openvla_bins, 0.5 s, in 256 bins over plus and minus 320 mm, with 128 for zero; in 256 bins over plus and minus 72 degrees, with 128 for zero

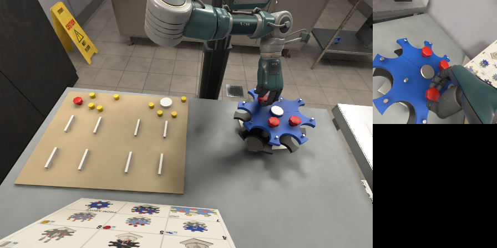R 272 -94 646, -3 51 86, 10 85 -51, 25, tips 14 26 124, 25 65 125, 5 66 125, -10 43 56, -22 42 51. Base. Camera 611, 4 -59 -81

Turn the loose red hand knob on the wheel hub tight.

128 128 128 124 178 197 21 129 128 128 128 128 128 128 127 128 128 128 128 128 128 128 128 128 128
